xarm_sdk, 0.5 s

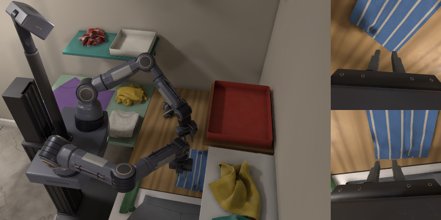R 591 -53 837, 5 0 -100, 100 -5 5, 27. L 600 175 836, 15 -2 -99, -85 -52 -12, 26. Base. Camera 681 -927 2154, -13 70 -70, 99 16 -2
right.set_servo_cartesian([591.1, -52.7, 836.8, 177.3, -0.1, 86.9])
right.set_gripper_position(212)
left.set_servo_cartesian([600.2, 175.4, 835.6, -172.9, -5.5, -59.0])
left.set_gripper_position(202)
base.move(0.0, 0.0, 0.0)

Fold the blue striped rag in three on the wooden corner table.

right.set_servo_cartesian([577.2, -52.2, 807.3, 178.4, 0.2, 86.9])
left.set_servo_cartesian([582.9, 176.2, 806.9, -176.0, -2.0, -76.6])
base.move(0.3, 0.0, 0.0)
